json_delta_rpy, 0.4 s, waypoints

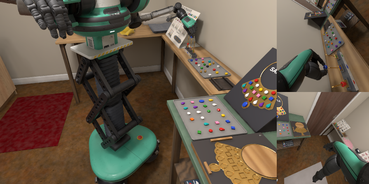R 342 -377 1241, 0 0 -100, 100 0 0, 96, tips 15 -12 123, 21 106 124, 4 106 125, -13 107 122, -28 104 102. L 140 665 938, 22 36 -91, -90 43 -4, 4, tips 15 -33 124, 16 -60 126, 6 -44 70, -10 -41 63, -21 -40 56. Base. Camera 780 -553 1334, -59 59 -55, 73 69 -4

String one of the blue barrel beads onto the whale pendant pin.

{"right": {"position": {"x": 0.0, "y": -0.1, "z": 0.0}}, "left": {"position": {"x": -0.2, "y": 2.0, "z": -7.2}, "rotation": {"roll": 0.5, "pitch": 0.5, "yaw": 0.0}, "grip": 0.00, "thumb": {"thumb_x": 0.5, "thumb_y": -3.7, "thumb_z": -1.4}, "index": {"index_x": 0.1, "index_y": 3.8, "index_z": -1.3}, "middle": {"middle_x": -0.1, "middle_y": 0.1, "middle_z": -0.3}, "ring": {"ring_x": -0.1, "ring_y": 0.1, "ring_z": 0.3}, "little": {"little_x": 0.4, "little_y": -0.1, "little_z": -0.1}}, "base": {"forward": 0.2, "left": 0.0, "turn_left": 0.0}}
